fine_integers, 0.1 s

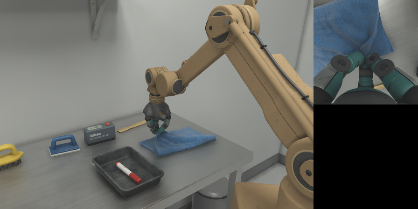R 425 -520 75, 0 0 -100, 99 -16 0, 1, tips 0 -14 120, 9 5 119, -7 4 118. Camera 296 486 568, 12 -93 -36, -99 -13 1
42454,-51977,7453,23942,20340,-31,64,0,-1409,11966,853,492,11924,-711,411,11832

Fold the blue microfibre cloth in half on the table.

42573,-52067,7418,23786,20518,-36,35,0,-902,11663,-33,0,11240,12,12,11254
